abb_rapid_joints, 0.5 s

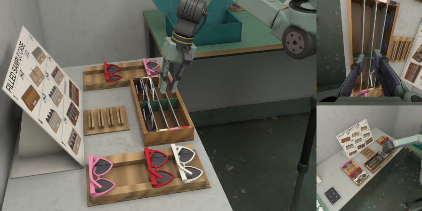R joints 52 107 -77 126 -84 82 -31, 650 110 107, 28 7 -96, 90 31 29, 22. Torso joints 618. Base. Camera 583 1171 693, 8 -85 -52, -100 -7 -3
MoveAbsJ [52.2,107.4,-77.0,126.5,-83.6,81.9,-31.5], vmax, fine, tool0;
g_MoveTo 22.0;
Set_torso [618.0];
Set_base [0.0,0.0,0.0];

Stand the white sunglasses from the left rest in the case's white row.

MoveAbsJ [35.5,108.7,-78.1,139.6,-101.3,84.3,2.2], vmax, fine, tool0;
Set_base [-0.1,0.2,0.0];
